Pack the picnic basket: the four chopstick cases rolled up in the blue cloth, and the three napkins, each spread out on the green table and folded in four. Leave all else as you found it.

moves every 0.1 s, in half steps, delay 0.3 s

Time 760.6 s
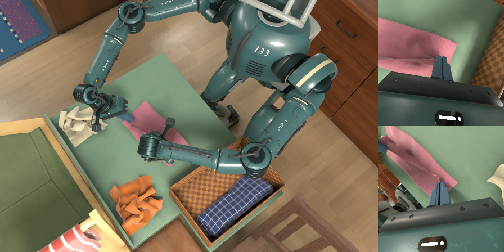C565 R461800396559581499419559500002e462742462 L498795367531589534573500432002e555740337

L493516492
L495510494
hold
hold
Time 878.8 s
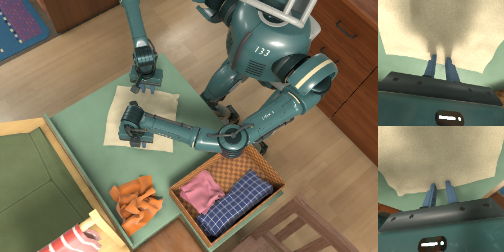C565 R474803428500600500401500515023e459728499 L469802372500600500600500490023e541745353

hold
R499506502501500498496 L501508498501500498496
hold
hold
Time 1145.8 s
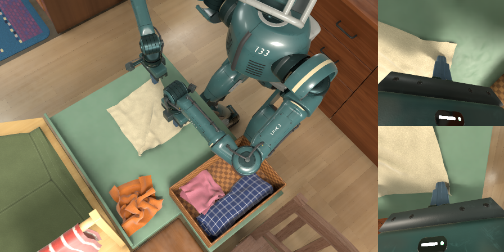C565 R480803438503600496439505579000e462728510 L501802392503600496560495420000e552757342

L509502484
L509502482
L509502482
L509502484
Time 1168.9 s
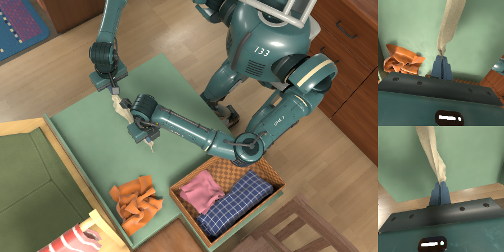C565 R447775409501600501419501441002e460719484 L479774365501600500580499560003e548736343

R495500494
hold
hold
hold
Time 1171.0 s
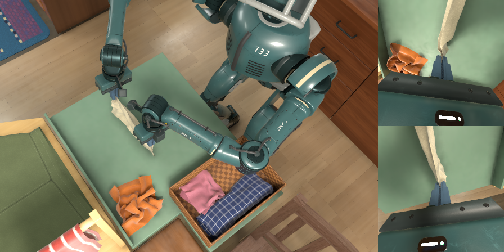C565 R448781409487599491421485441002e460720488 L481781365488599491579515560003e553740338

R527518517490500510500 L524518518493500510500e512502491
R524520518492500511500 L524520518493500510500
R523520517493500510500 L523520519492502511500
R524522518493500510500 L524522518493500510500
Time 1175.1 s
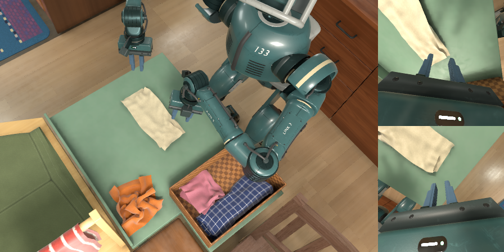C565 R465782439501597475401504512020e469728527 L504784390480598494597519486039e559740334

R479500502502516491500 L490500503500518503500
R487500501501508496500 L494500501502510501500
R494500501500504497500
hold
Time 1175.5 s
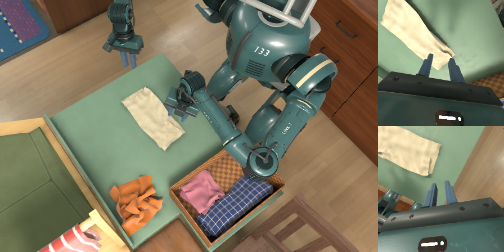C565 R458781440508596475407516532020e469729528 L500783391479598499591519464039e559740334

L500500500
hold
hold
L499500502500496500500
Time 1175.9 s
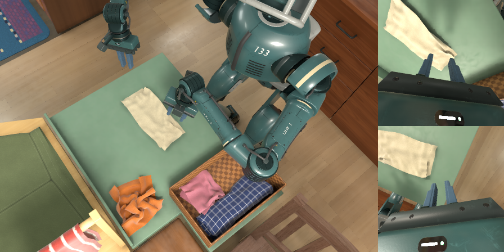C565 R457781440509596474408518536020e469729528 L500783391478598501590520460039e559741334

L499500502501492498497
L496500505504484498500
L495500506506476495500
L494500508508470493500
L493500510508466493494
L493502510508464493500
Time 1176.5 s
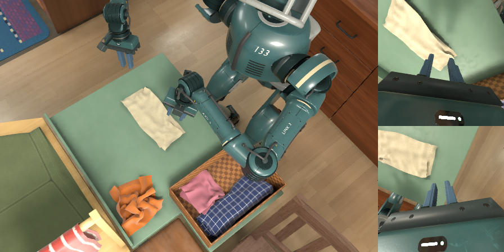C565 R457781440509596474408518536020e469729528 L499783392479598501592520467036e558741335

L494502508508466493497e488496509
Re502492501 L494502508508464493500
L494500508508464493497
L493500510506464495500
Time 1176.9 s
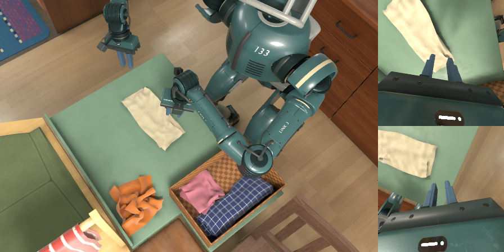C565 R457781440509596474408518536020e469729528 L498783394484599502598516491030e555742337

L494504508505466494500
L494502508505466494500
L494502508505464494495
L494502508505464494500
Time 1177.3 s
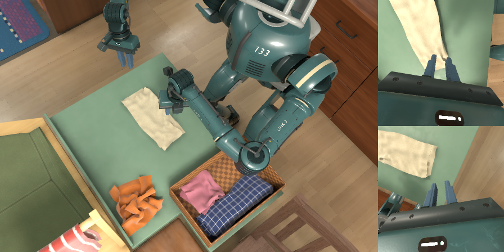C565 R457781440509596474408518536020e469728527 L496784396488599504597511519024e553741339

L494502508505464494500
L494502508502464494500
L494502508502464494496
L495502506502464494500
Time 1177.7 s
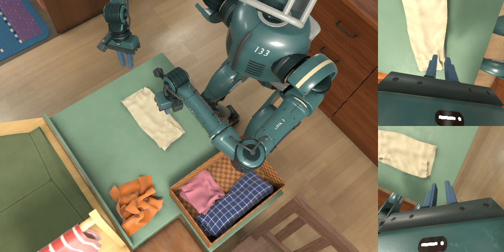C565 R457781440509596474408518536020e469728527 L495784397491600504589506545019e551742341

L495504506504464495500
L494504508502464497500
L494502508501464496496
L495502506501464496500
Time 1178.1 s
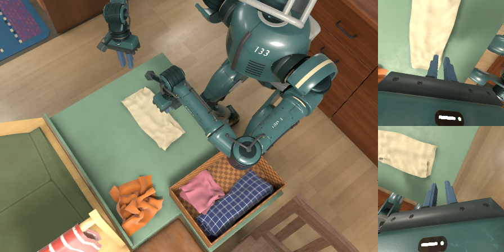C565 R457781440509596474408518536020e469728527 L494785399495600505574501568015e548742343

L495504506500464497500
L495504506500464497500
L495504506500464497500
L495506506500464497500
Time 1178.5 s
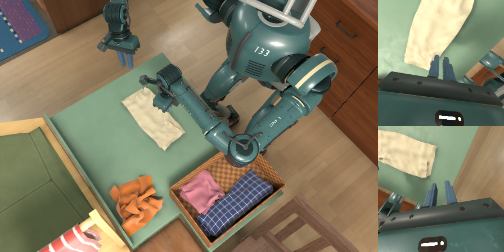C565 R456781440509596474408518536020e469728527 L493785401496600505552498585011e547743345

L495508506500464497503
L495510506500464497500
L496512505500464497497
L496512505500464497500
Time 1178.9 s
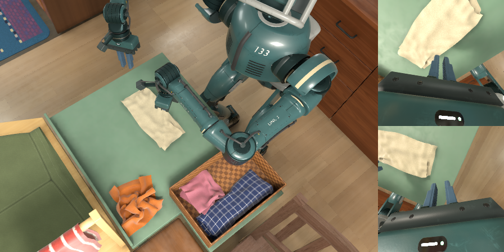C565 R457781440509596474408518536020e469728527 L492786402497600503527498596011e545743347

L496514505500464497500e496500505
L495516506498464499500
L495514506498464499500
L496516505500464497500
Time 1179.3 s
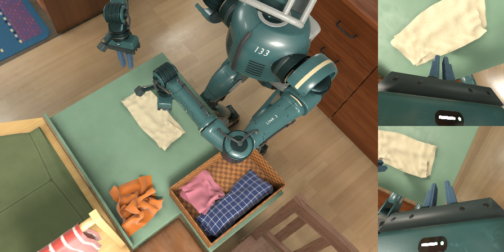C565 R457781440509596474408518536020e469728527 L491789403498600502500498600006e544745349

L496518505498464499500
L498520506498464499504
L498518506498464499504
L498516503498468499503
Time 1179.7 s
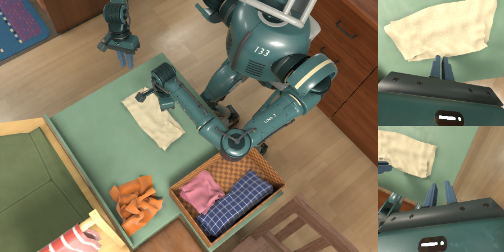C565 R456781440509596474408518536020e469728528 L490792404499600501472499596006e543746351

L498514503500474500497
L498512503500482500500
L499508502500488500500
hold
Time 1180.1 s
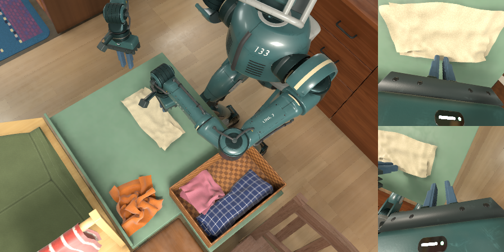C565 R457781440509596474408518536020e469728527 L489796405500600500448500586009e542748352

L500500500500498500497
L500500500500500500503
hold
hold
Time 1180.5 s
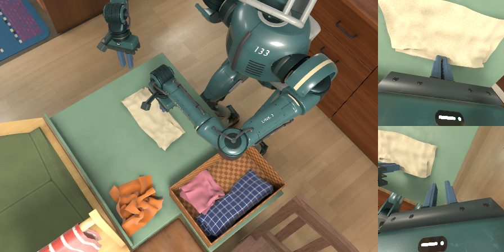C565 R456781440509596474408518536020e469728528 L489798406500600500440500580004e542749353

hold
hold
L500504500
L500512500
L500518500
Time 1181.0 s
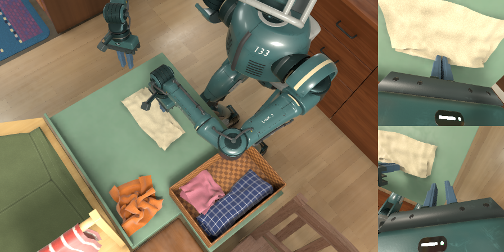C565 R457781440509596474408518536020e469728528 L489798406500600500440500580003e542749353

L500518500
L500518500
L500520500
L500516500
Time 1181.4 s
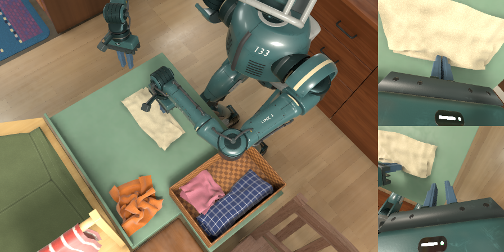C565 R457781440509596474408518536020e469728528 L489801406500600500440500580003e542751353

L500514500
L500512500
L500510500
L500508500
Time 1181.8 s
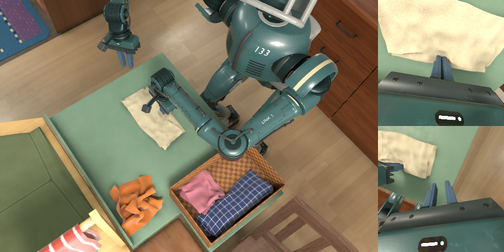C565 R457781440509596474408518536020e469728527 L489802406499600500440500580003e542752353

hold
hold
L500508500500500500505
L500506500
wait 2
L501508498500500497509
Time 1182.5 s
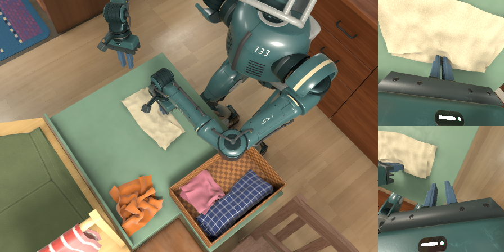C565 R457781440509596474408518536020e469728528 L489802406499600500440500580006e542752353

hold
L500506500500500500500
hold
L500506500500500500508
R500500500
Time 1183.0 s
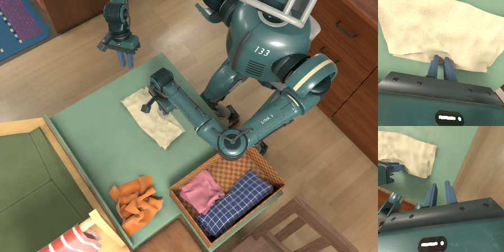C565 R457781440509596474408518536020e469728528 L489802406500600500440500580014e542752353

hold
L501504498
L501504498500500500508
L500506500
